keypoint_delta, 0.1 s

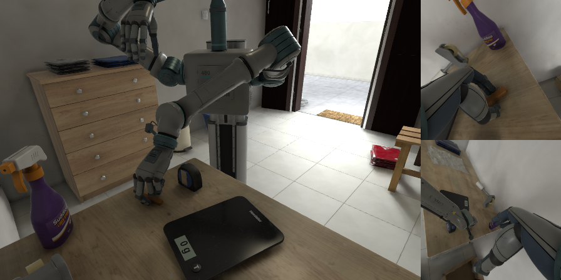R -174 74 723, 0 100 0, -15 0 -99, 93, tips 15 -10 122, 21 103 119, 4 105 123, -13 105 119, -28 101 98. L -177 414 538, -1 100 -2, 51 3 86, 31, tips 15 -23 121, 23 -70 122, 6 -69 122, -8 -31 77, -18 -32 69. Camera 429, -2 43 90, 100 4 0

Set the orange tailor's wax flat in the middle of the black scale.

R499500499501500500501501500 L500501499494500489506500510t501491498i500504500m500504499r500501496l502501496
